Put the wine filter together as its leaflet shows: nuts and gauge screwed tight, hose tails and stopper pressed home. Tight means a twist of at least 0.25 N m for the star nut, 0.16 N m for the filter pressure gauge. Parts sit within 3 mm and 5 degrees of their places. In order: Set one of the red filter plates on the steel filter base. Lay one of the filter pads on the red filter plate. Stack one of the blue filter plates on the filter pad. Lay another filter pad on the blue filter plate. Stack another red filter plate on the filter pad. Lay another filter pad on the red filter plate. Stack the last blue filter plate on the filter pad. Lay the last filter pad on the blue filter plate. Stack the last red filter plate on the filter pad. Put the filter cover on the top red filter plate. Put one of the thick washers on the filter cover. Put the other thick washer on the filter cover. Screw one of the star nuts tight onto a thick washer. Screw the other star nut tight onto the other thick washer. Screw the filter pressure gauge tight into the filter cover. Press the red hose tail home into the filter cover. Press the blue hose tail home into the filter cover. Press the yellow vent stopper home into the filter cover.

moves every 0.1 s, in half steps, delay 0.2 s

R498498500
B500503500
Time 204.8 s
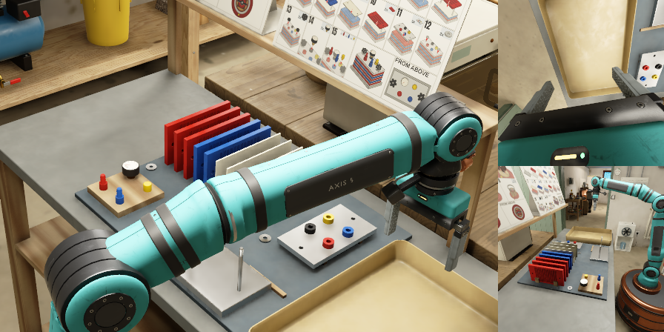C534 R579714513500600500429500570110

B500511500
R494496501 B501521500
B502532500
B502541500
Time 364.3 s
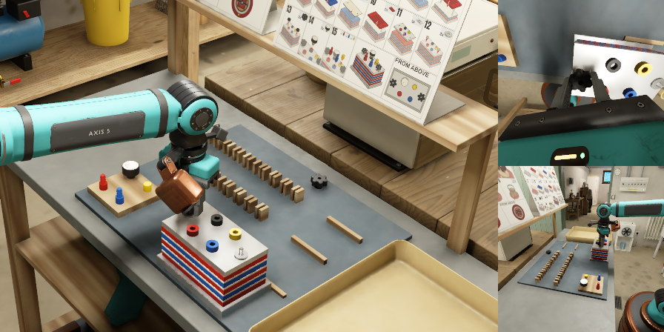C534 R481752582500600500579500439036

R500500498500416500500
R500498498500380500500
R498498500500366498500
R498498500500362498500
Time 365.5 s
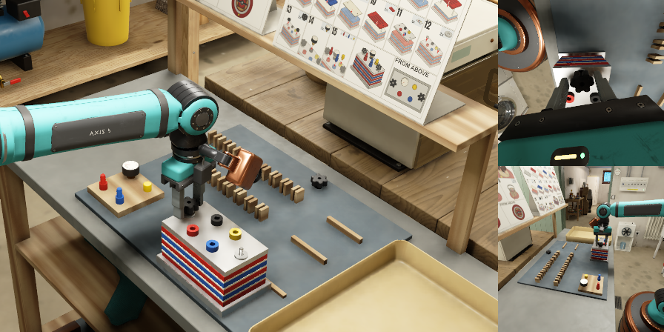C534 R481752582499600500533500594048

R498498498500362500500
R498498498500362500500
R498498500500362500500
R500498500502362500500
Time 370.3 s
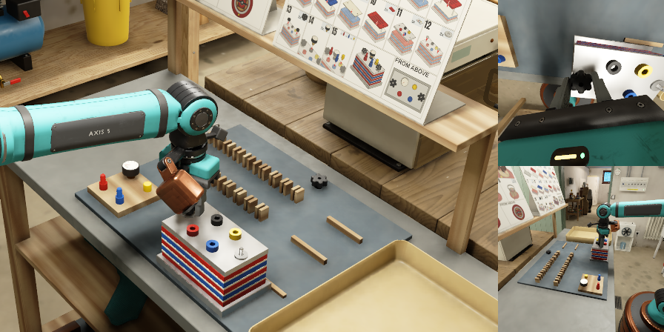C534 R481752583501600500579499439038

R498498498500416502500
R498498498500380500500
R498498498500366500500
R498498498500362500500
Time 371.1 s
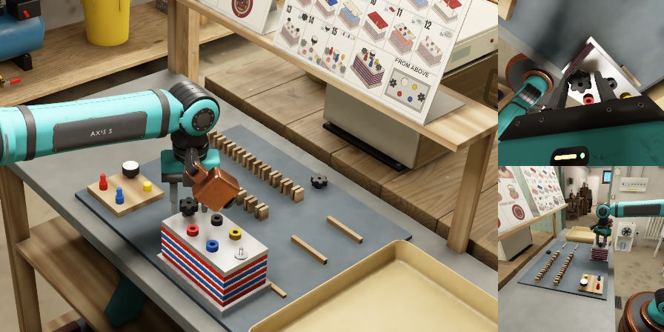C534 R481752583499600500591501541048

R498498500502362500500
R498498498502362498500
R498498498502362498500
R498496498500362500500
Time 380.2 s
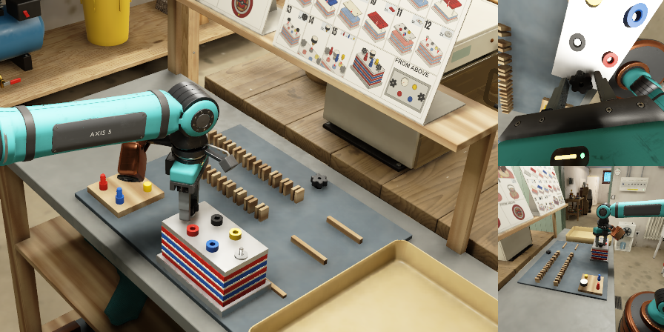C534 R481753583500600500478500402048

R498498498500624500500
R498498500500634500500
R498498500500638500500
R498498500500638500500
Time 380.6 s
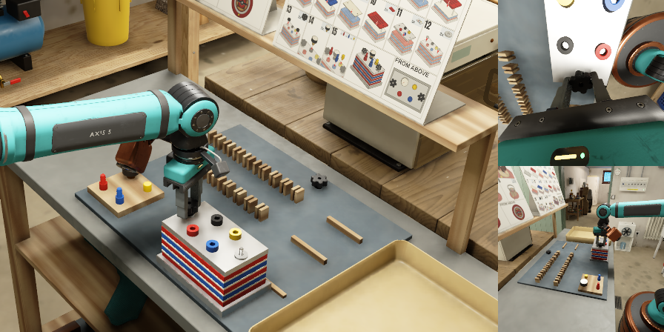C534 R481753583500600500434500425036

R498498500500638500490
R498498500500638500500
R498498500500638500500
R498498500500640500500
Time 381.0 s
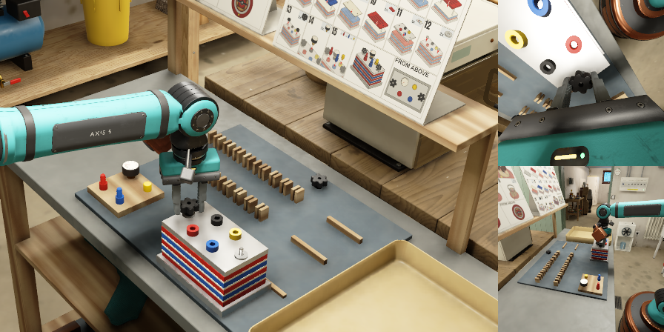C534 R481753583500600500400500496036

R498498500500640500500
R498498500500638500500
R498498500500638500500
R498498500500638500500
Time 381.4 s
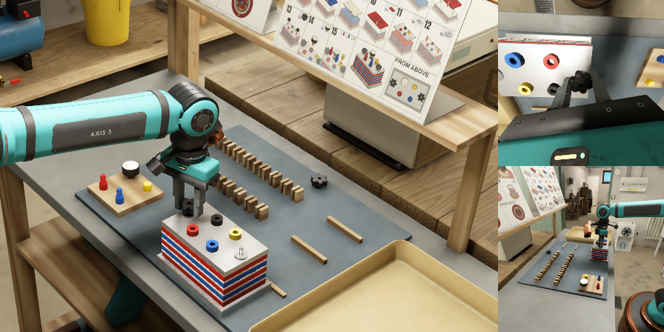C534 R481753583499600500429500570036

R498498500500638500500
R498498500500638500500
R498498500500638500500
R498498500500640500500
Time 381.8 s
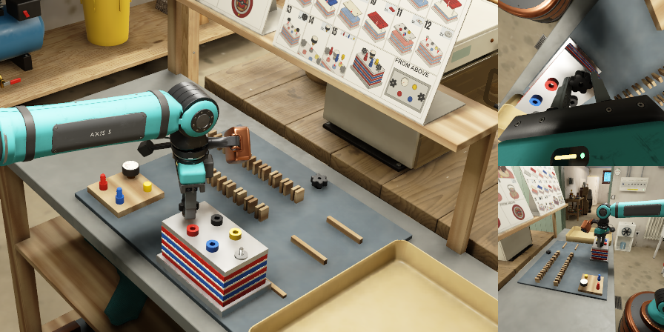C534 R481753583500600500502500600036

R498498500498640500500
R498498500498638500500
R498498500498638500500
R498498500498638500500
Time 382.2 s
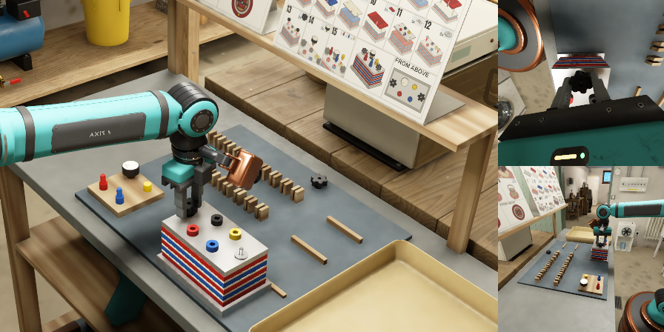C534 R481753583500600500574500567036

R498498500500638500500
R498498500500638500500
R498498500500638500500
R498498500500632500500
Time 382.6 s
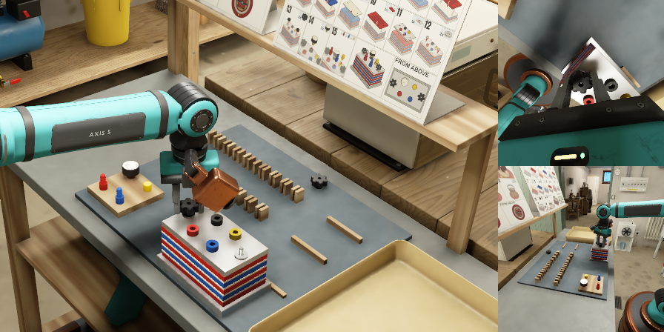C534 R481753583500600500598500483036

R498498500500594500500
R498498500500544500512
R498498500500472500500
R498498498500416500500
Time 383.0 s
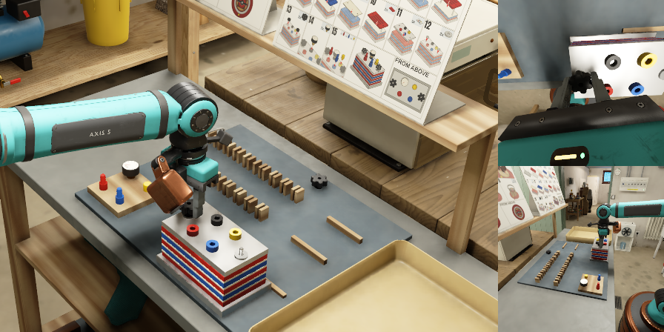C534 R481753583500600500573500432037

R498498498500380500500
R498498498500366500500
R498498498500362500500
R500498498500360500500
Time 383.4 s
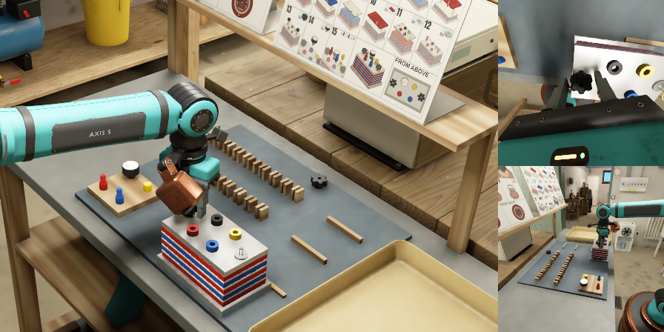C534 R481753583500600500596500471048

R500498498500362500500
R498498498500362500500
R498498500500362500500
R498498500502362500500
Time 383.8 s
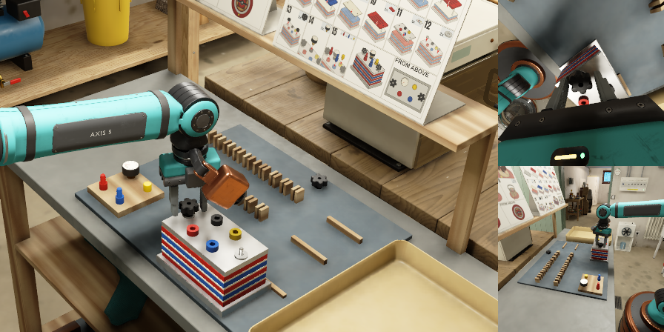C534 R481753583499600500587501550048

R498498498502362500500
R498498498502362500500
R498496498502362500500
R498498498502362500500
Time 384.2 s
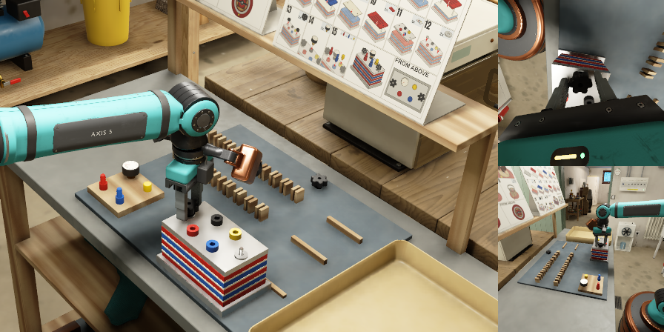C534 R481753583499600500524500597048

R500498498502362500500
R498498498500362500500
R498498500500362500500
R498498500500360500500
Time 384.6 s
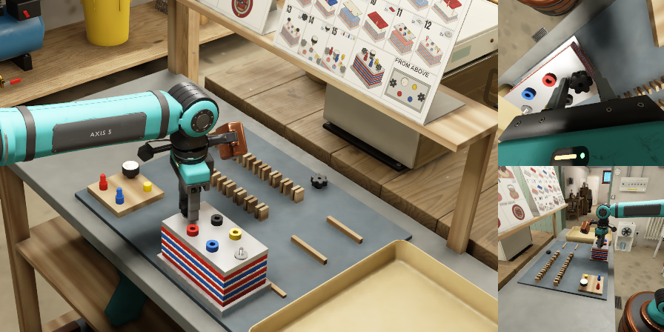C534 R481753583500600500446500584048

R500498498502360500500
R500498498500362500500
R498496498500362500500
R498498500500362500500
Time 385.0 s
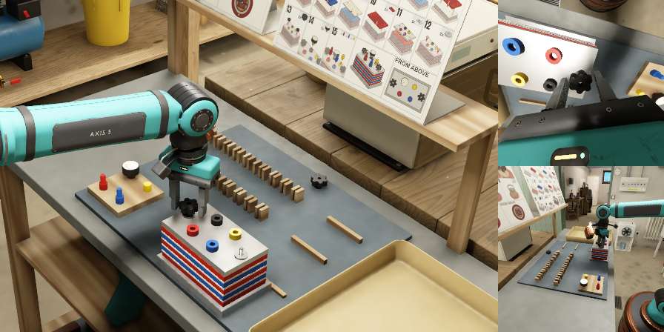C534 R481753583500600500402500517048

R498498500500362502500
R500498498500362502500
R500498498500362500500
R498498498500370500500
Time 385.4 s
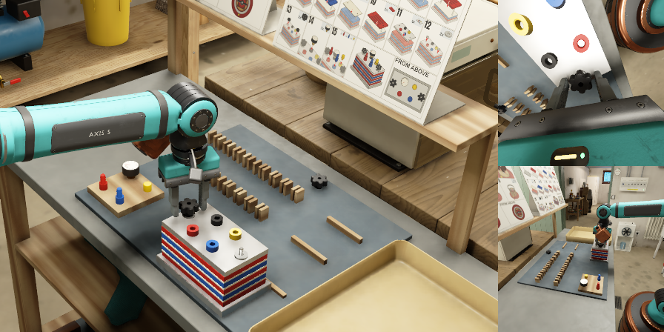C534 R481753583500600500419500441048

R498498498500406500500
hold
hold
hold
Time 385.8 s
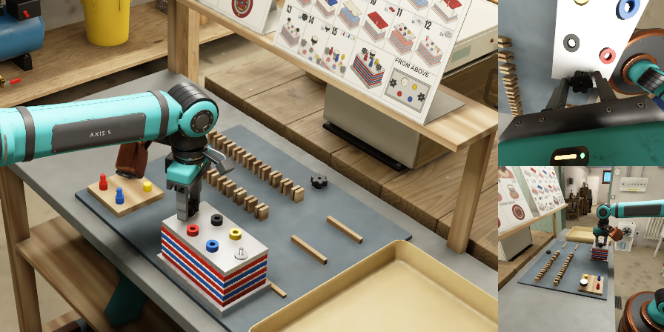C534 R481753583500600500475500403048

hold
hold
R498498500500544500482
R498498500500590500500
R498498498500624500500
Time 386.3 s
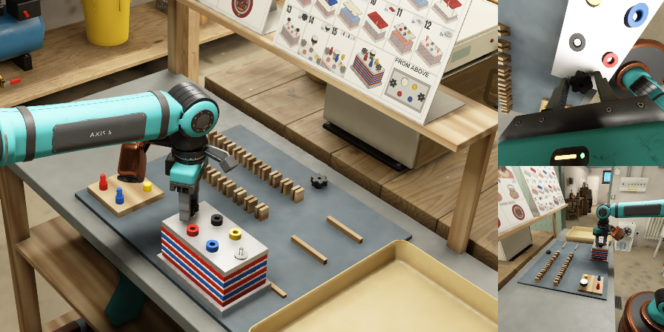C534 R481753583500600500473500404044

R498498500500634500500
R498498500500636500500
R498498500500638500500
R498498500500638500490
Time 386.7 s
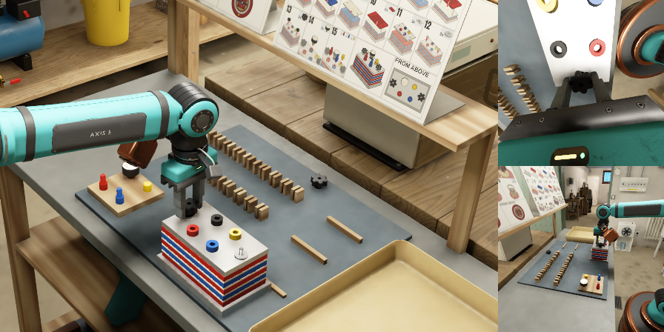C534 R481753583500600500415500447037

R498498498500638500500
R498498498500638500500
R498498498500638498500
R498498498500638498500
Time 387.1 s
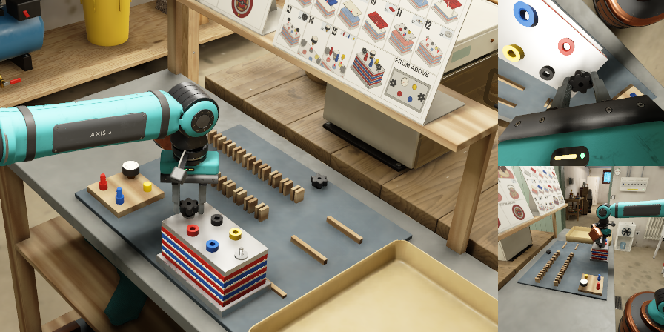C534 R481753583499600500403499525037

R498498498500638498500
R498498498500638500500
R498498500500638500500
R498498500500638500500
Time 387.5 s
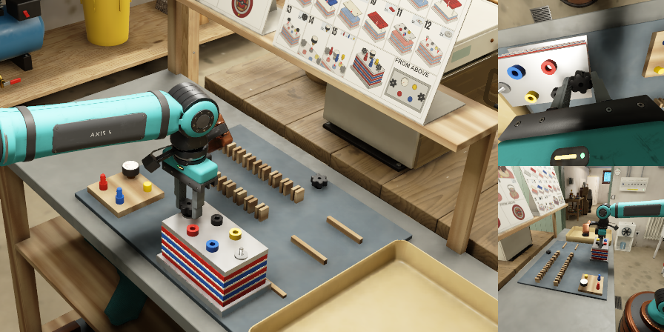C534 R481753583500600500452500588036

R498498500500638498500
R498498500500636498500
R498498500500636500500
R498498500500638500500
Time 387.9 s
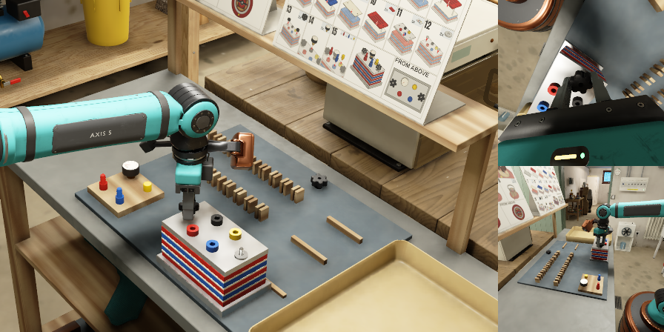C534 R481753583500600500520500598036

R498498500500638500500
R498498500500638500500
R498498500500634500500
R498498500500620500500
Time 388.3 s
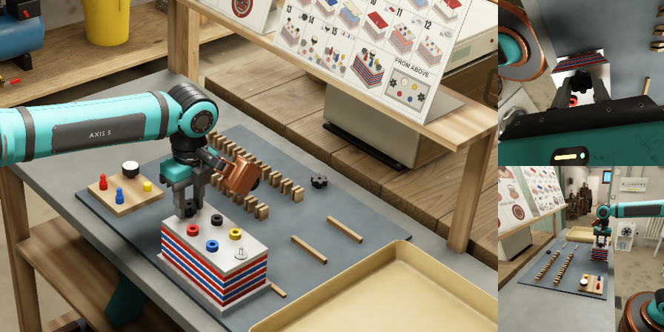C534 R481753583500600500585500553036

R498498500500604500500
R498498500500592500500
R498498500500582500500
R498498500500556500500
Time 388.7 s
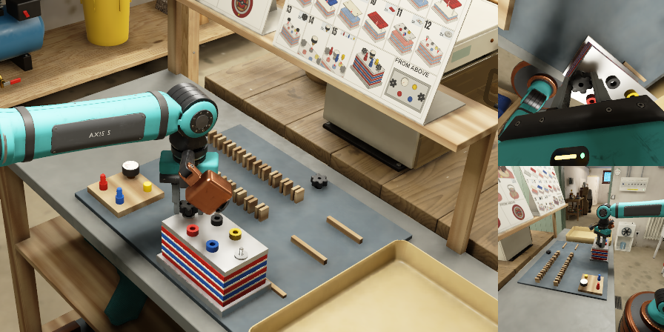C534 R481753583500600500598500481036

R498498500500530502500
hold
hold
hold
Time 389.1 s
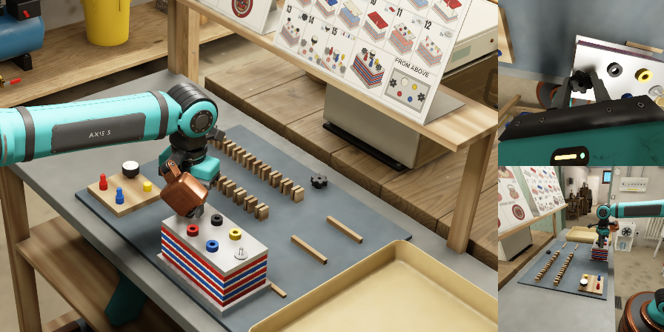C534 R481753583500600500591500458036

R498498500500542500500
R498498500500574500500
R498498500500570500500
R498498500500536500512
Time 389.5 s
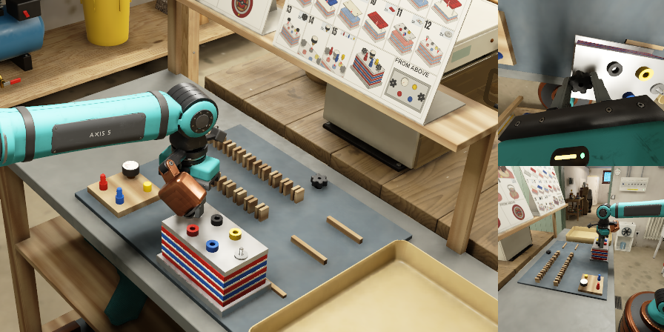C534 R481753583500600500582500443036

R498498500500476500500
R498498500500426500500
R498498498500392500500
R498496498500380500500
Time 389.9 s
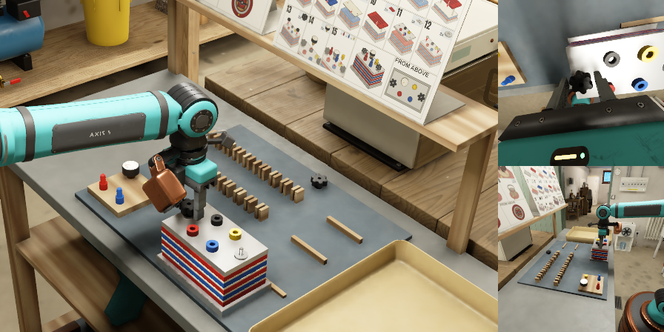C534 R481753583500600500579500438048

R498496498500378500500
R500498498500384500500
R500498498500416500500
hold
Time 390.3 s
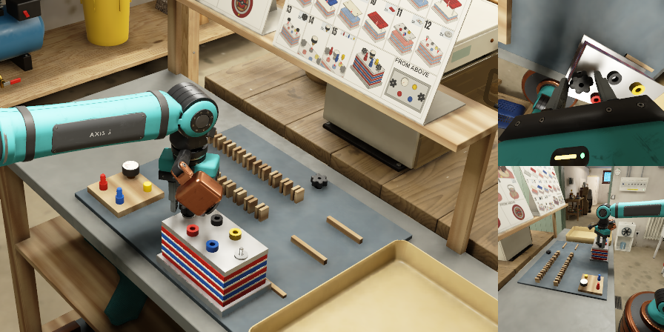C534 R481753583500600500599500511048

hold
hold
hold
R498498500500500500500
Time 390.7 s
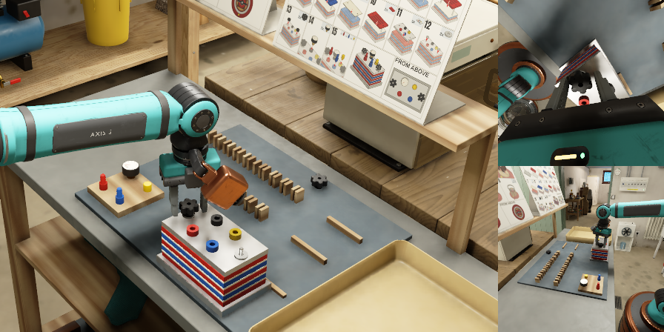C534 R481753583500600500595500530048

R498498500500510500482
R498498500500530500500
R498498498500538500500
R498498498500530500500
hold
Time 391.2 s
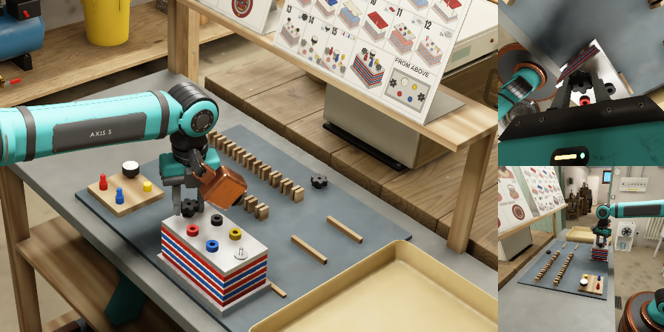C534 R481753583500600500598500522036

hold
R498498498500504500490
hold
hold
hold
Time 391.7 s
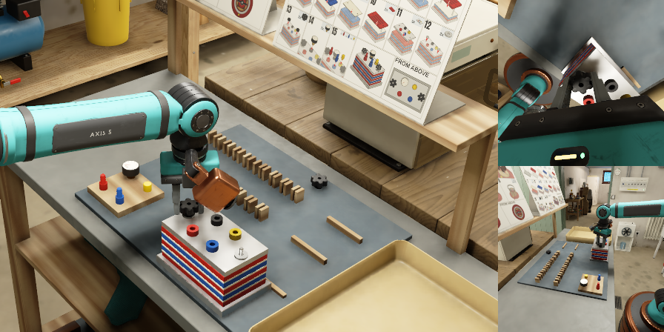C534 R481753583500600500599500513036

hold
R498498498500504500512
hold
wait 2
R500488500
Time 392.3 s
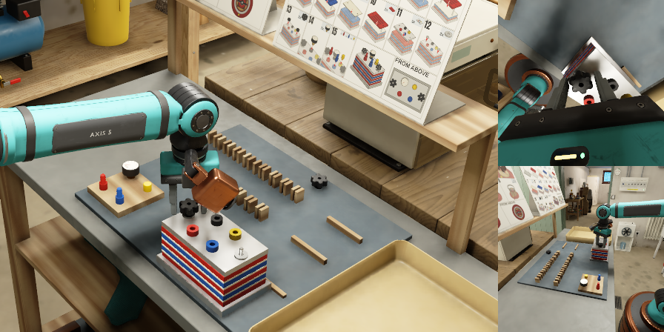C534 R481753583500600500599500511048

R500470500
R498456500500496500500
R496448501500488500500
R506452511502470498500
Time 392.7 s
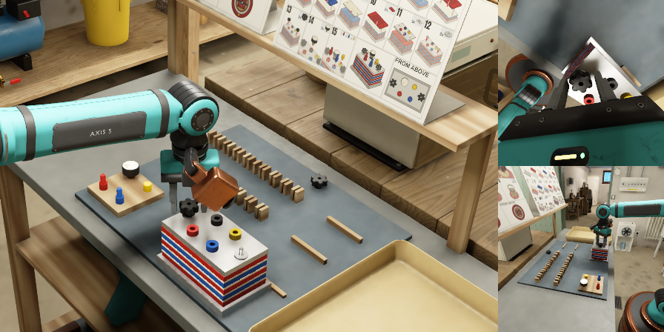C534 R481751583500600500599501511048

R524464526502446498500
R544480544503422495504
R561498559503406493500
R568508566502398491500
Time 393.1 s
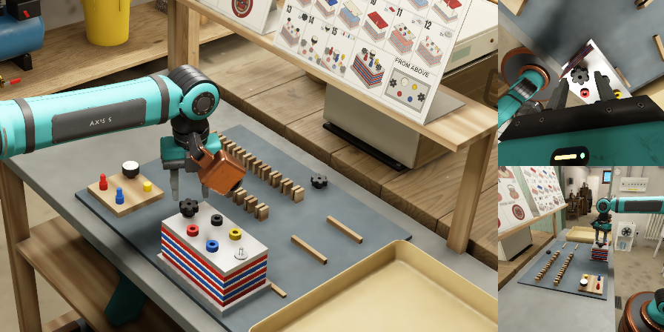C534 R484743587501600500593499538052

R573516571502396489500
R578522572502396487500
R580526574501396485500
R582528575501396485500
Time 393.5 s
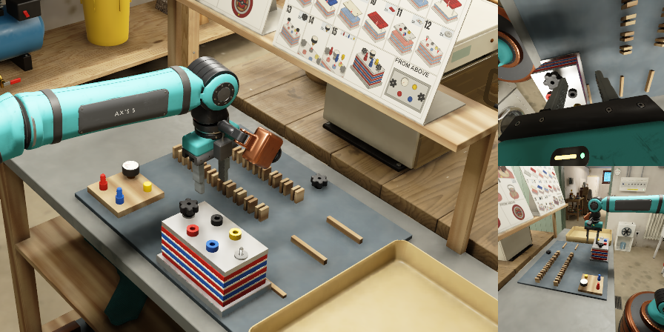C534 R495745597504600503561495579052

R583530577499394484500
R585532579498394482500
R585536579496396480500
R587538579496396478500
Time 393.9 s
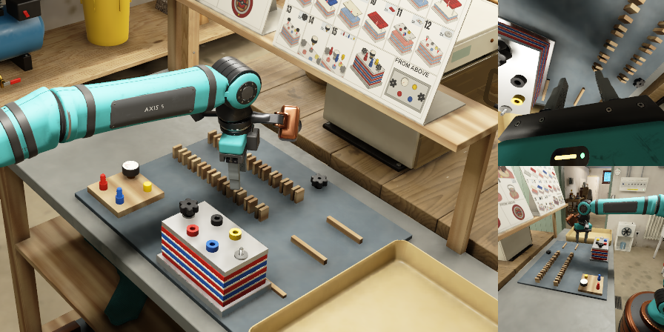C534 R509750610509599506503493600052

R587540580494396479500
R589540580493396477500
R590542582493398475500
R592544584491398473500
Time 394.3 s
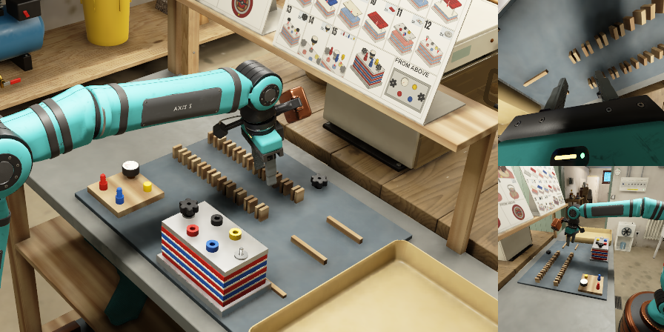C534 R524757624515598511444499583052

R594546585488398472500
R594548583488402472500
R589550578488410472500
R574542567489428476500
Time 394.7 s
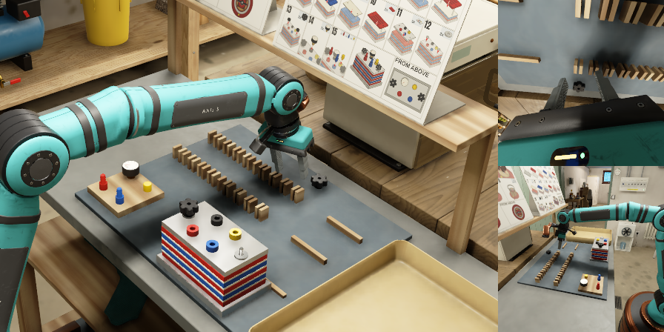C534 R541766640523596517406517530052

R553532549493450483500
R530520529496472491500
R515510513
R505502505500496498500
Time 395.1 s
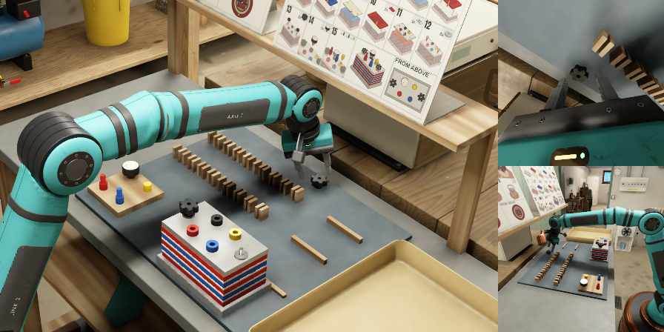C534 R552772649526594521404527497052

hold
hold
hold
R498506498493500507500
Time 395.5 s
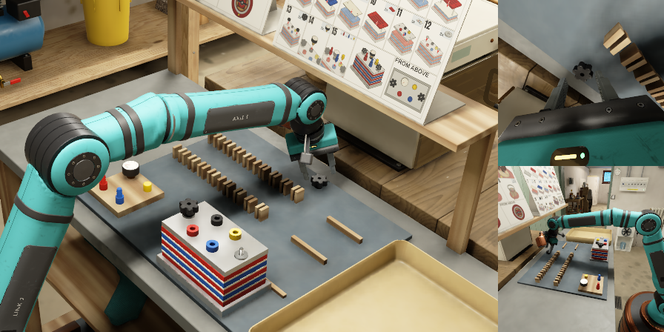C534 R553773650527594521404529494052

R498516498485500517500
R500528500475498529500
R500534500471498536500
R498528500474498536500
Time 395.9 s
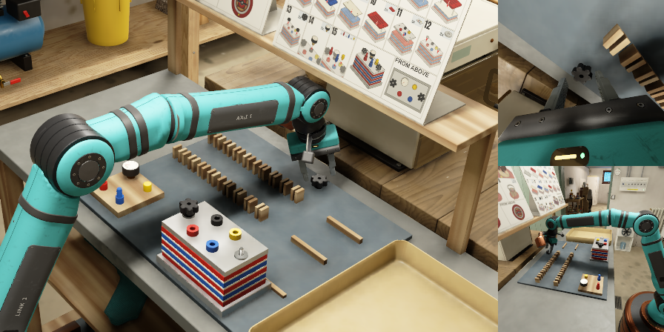C534 R553776650519597514402520492052

R498520498479500529500
R498510498487500517500
R498504498
R498500500496500503500
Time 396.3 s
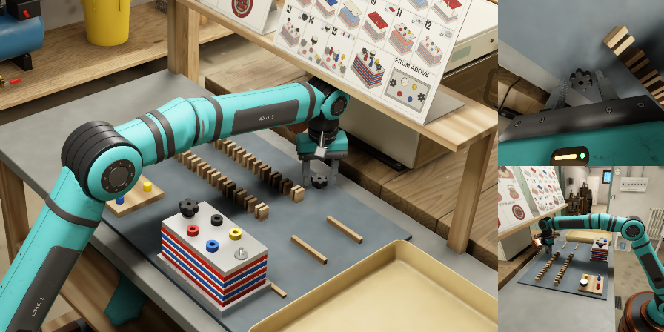C534 R553781650501600501401501489052

R498498498498500502460
R498498500500500500460
R498498500500500500463
hold
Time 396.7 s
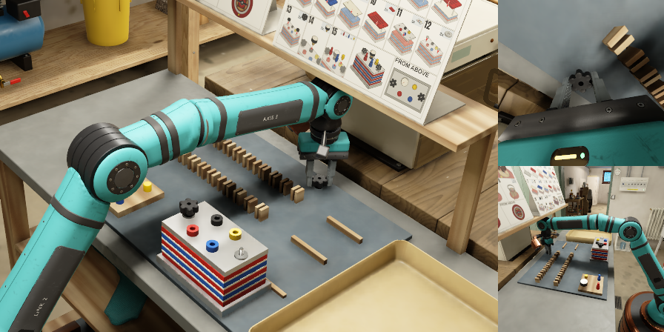C534 R553781650500600500401500489036

R498496498
R498486498505500493500
R497472496513500483500
R494454489526494466500
R487440478537488448500
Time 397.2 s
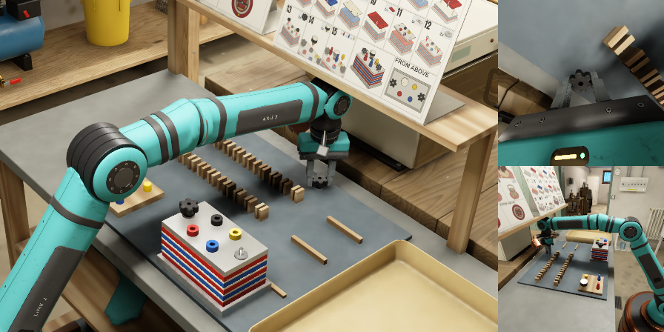C534 R553779650503600502401504490036

R479426457538480437500
R469414435533470432500
R460408414521462433500
R453406395508456437500
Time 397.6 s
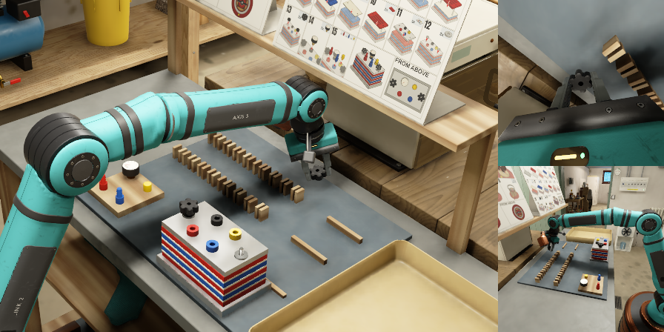C534 R551769644532591524408537484036

R446408384493456444500
R443414377480456451500
R442420373471456459500
R440426371464456464500
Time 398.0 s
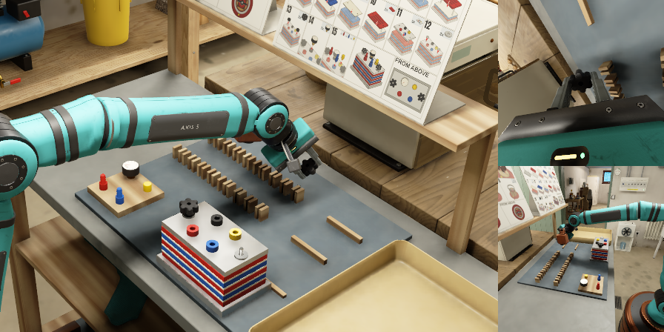C534 R543754626554576536433564463036

R439432367458456472500
R436436364453456477500
R435442360447456482500
R435450358445456489500
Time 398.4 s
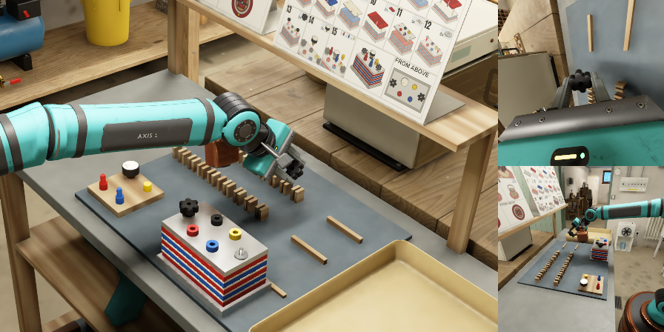C534 R533742604559573535460563434036

R433460356442454497500
R432470352441452510500
R430488351440450524500
R426508356441450540500
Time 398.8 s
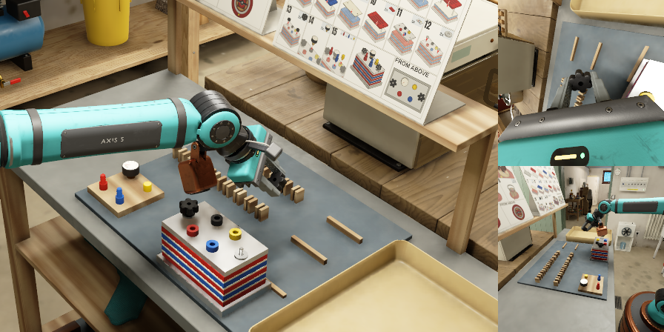C534 R522735580554580526485539409036

R432534375448456555500
R442556402458464565500
R456562433468476564500
R472552463480488551500
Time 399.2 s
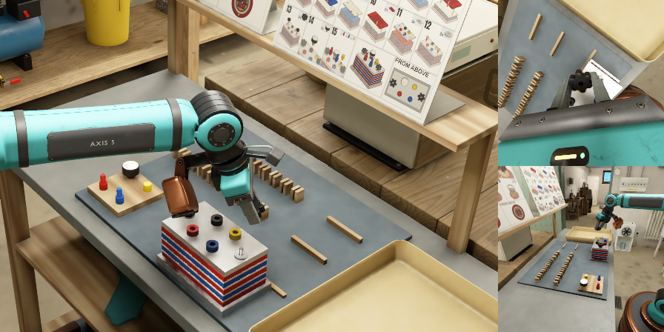C534 R511739558525596510505509400036

R482534481488496533500
R491520494494498520500
hold
hold
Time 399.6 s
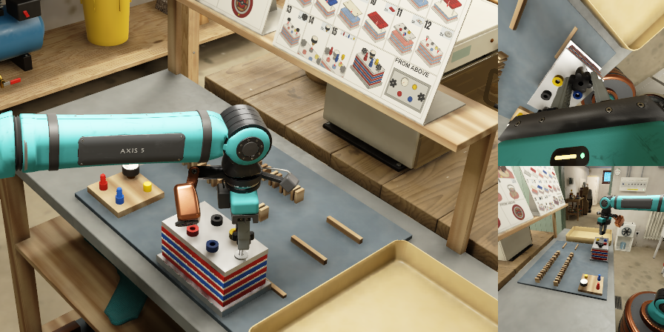C534 R507747553501600501510501401036

R498500500
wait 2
R498502498
R496506499498500500500
R496514499
